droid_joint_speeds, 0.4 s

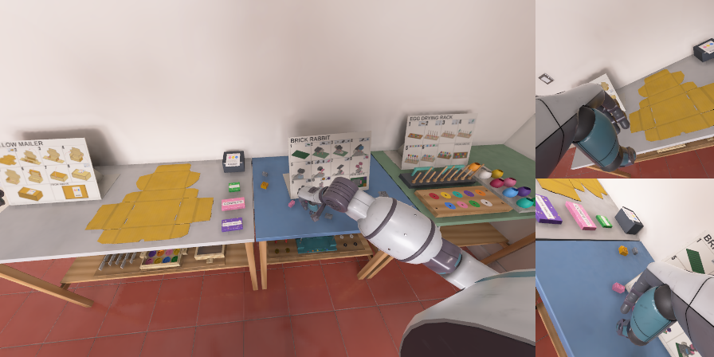R joints 17 51 -14 124 27 -69 20, 568 -348 72, 5 -18 -98, 97 23 1, 3, tips 21 41 153, 24 75 155, 9 54 93. L joints 119 90 -92 121 75 -66 34, 589 478 394, 1 0 -100, -100 0 -1, 36, tips 21 -30 154, 30 -86 154, 5 -87 154. Torso joints 515. Base. Camera 169 -26 711, 69 -23 -69, -32 -95 0

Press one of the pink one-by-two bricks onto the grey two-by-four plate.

[0.02, 0.03, 0.01, 0.01, 0.06, 0.01, -0.04, 0.91, 0.003, -0.013, 0.002, -0.003, 0.014, 0.000, 0.000, 0.000, 0.000, 0.00, 0.00, 0.00, 0.00, 0.00, 0.00, 0.00, 0.70, 0.000, 0.000, 0.000, 0.000, 0.000, 0.000, 0.000, 0.000, 0.000, 0.000, 0.000, 0.000, 0.000]
